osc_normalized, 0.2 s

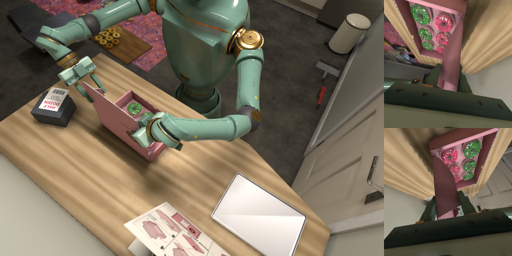R 591 -68 202, -3 66 -75, -100 1 4, 48. L 594 148 205, -3 -67 -74, 100 0 -4, 34. Base. Camera 832 487 873, -45 -27 -85, -62 78 8

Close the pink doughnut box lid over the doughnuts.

[-0.002, 0.035, 0.019, 0.000, 0.000, 0.000, 0.19, -0.001, -0.004, 0.002, 0.004, 0.003, 0.002, 0.45, 0.000, 0.000, 0.000]
